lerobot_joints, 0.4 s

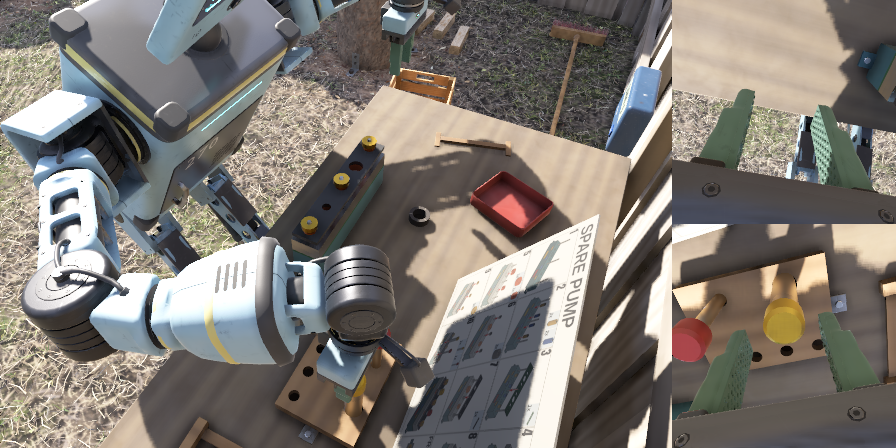R joints 134 39 -92 74 -82 99 -149, 606 -288 143, 0 0 -100, 8 -100 0, 50. L joints 138 68 -74 127 -63 111 -111, 355 307 206, 0 0 -100, 7 -100 0, 43. Torso joints 365. Base. Camera 735 -527 784, -35 53 -77, 84 54 -1
{"right_j1.pos": 133.5, "right_j2.pos": 39.1, "right_j3.pos": -92.1, "right_j4.pos": 73.8, "right_j5.pos": -81.7, "right_j6.pos": 99.1, "right_j7.pos": -149.3, "right_grip.pos": 46, "left_j1.pos": 138.1, "left_j2.pos": 68.2, "left_j3.pos": -73.7, "left_j4.pos": 127.0, "left_j5.pos": -63.3, "left_j6.pos": 111.4, "left_j7.pos": -110.8, "left_grip.pos": 39, "t1.pos": 364.7, "forward.pos": 0.0, "left.pos": 0.0, "turn_left.pos": 0.0}

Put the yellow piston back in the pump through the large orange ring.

{"right_j1.pos": 131.4, "right_j2.pos": 39.8, "right_j3.pos": -92.5, "right_j4.pos": 75.3, "right_j5.pos": -82.8, "right_j6.pos": 96.9, "right_j7.pos": -148.7, "right_grip.pos": 46, "left_j1.pos": 138.1, "left_j2.pos": 68.2, "left_j3.pos": -73.7, "left_j4.pos": 127.0, "left_j5.pos": -63.2, "left_j6.pos": 111.5, "left_j7.pos": -110.8, "left_grip.pos": 39, "t1.pos": 364.7, "forward.pos": 0.0, "left.pos": 0.0, "turn_left.pos": 0.0}
